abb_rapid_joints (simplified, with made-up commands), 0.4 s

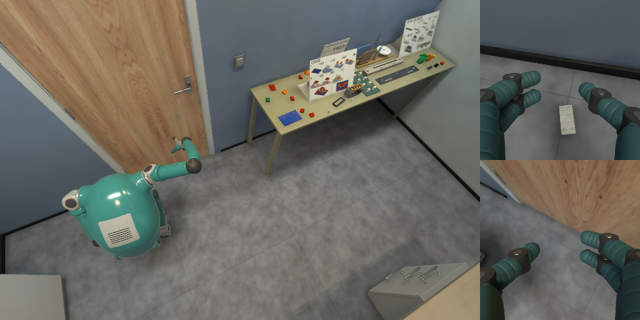R joints 110 146 -88 130 140 -41 37, 428 -397 574, 39 44 -81, 64 -76 -10, 43, tips 0 -31 146, 12 30 147, -12 30 147. L joints 1 -5 21 105 19 -7 76, 312 406 185, 73 32 -60, 32 -94 -10, 41, tips 0 29 146, 12 -29 147, -12 -29 147. Torso joints 66. Base. Camera -582 -538 2096, 44 -18 -88, -32 -95 4
T_ROB_R: MoveAbsJ [110.0,146.4,-87.6,130.0,139.7,-41.0,36.9], v10, fine, tool0;
T_ROB_R: g_MoveTo 43.4;
T_ROB_R: Set_thumb [0.0,-30.7,145.6];
T_ROB_R: Set_index [11.5,29.9,146.6];
T_ROB_R: Set_middle [-11.5,29.7,146.5];
T_ROB_L: MoveAbsJ [0.7,-4.9,20.6,104.7,19.1,-7.4,76.0], v10, fine, tool0;
T_ROB_L: g_MoveTo 40.9;
T_ROB_L: Set_thumb [0.0,29.4,145.6];
T_ROB_L: Set_index [11.5,-28.5,146.6];
T_ROB_L: Set_middle [-11.5,-28.5,146.6];
Set_torso [65.9];
Set_base [0.0,0.0,0.0];

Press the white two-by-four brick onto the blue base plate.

T_ROB_R: Set_thumb [0.0,-30.8,145.6];
T_ROB_R: Set_index [11.5,29.7,146.4];
T_ROB_R: Set_middle [-11.5,29.8,146.4];
T_ROB_L: MoveAbsJ [10.8,-3.5,20.7,80.8,15.9,8.9,71.3], v300, fine, tool0;
T_ROB_L: g_MoveTo 41.4;
T_ROB_L: Set_thumb [0.0,29.7,145.6];
T_ROB_L: Set_index [11.5,-28.9,146.6];
T_ROB_L: Set_middle [-11.5,-28.9,146.6];
Set_base [0.0,-0.1,0.0];
